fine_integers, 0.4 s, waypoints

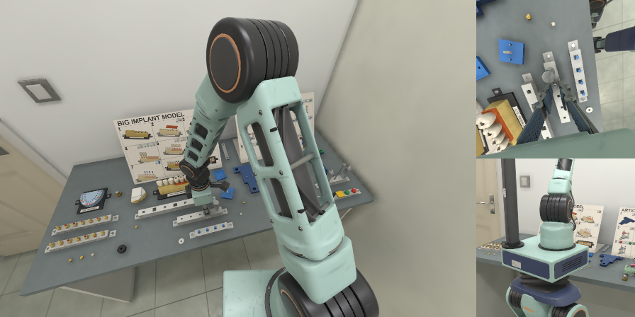R 349 248 56, 0 1 -100, -97 -23 0, 17. Base. Camera -1 133 741, 67 -2 -74, -3 -100 0
34945,24804,5572,-24651,19404,63,1741,0,0,0

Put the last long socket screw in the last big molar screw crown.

34936,24744,5605,-24644,19403,47,156,1,13,0
